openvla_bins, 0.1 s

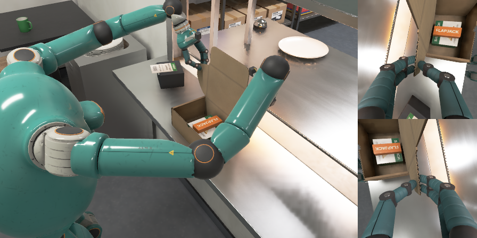R 248 -36 1068, 1 39 92, 90 -41 16, 1, tips 0 -9 146, 12 9 147, -12 9 147. L 83 -206 1282, 45 82 36, -75 56 -35, 2, tips 0 9 146, 12 -9 147, -12 -10 147. Base. Camera 1737, -1 -78 -62

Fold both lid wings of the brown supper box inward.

127 128 128 128 132 134 0 128 130 127 128 130 127 128 129 127 127 128 127 128 124 125 0 128 128 128 128 125 127 128 129 128 128 128 128
